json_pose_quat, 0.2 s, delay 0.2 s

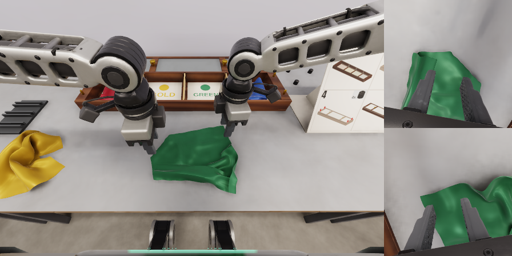R 396 -102 52, 0 0 -100, -100 -8 0, 36. L 322 101 82, 0 0 -100, 100 4 0, 36. Base. Head 0 52. Camera 115 0 408, 61 0 -79, 0 -100 0
{"right": {"position": [0.396, -0.102, 0.052], "rotation": [0.000, 0.736, -0.677, 0.000], "gripper": 0.036}, "left": {"position": [0.322, 0.101, 0.082], "rotation": [0.001, 0.694, 0.720, -0.002], "gripper": 0.036}, "base": [0.000, 0.000, 0.000], "head": [0.000, 0.909]}

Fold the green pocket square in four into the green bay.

{"right": {"position": [0.412, -0.097, 0.032], "rotation": [0.001, 0.779, -0.627, 0.000]}, "left": {"position": [0.361, 0.105, 0.086], "rotation": [0.000, 0.681, 0.732, 0.000]}}
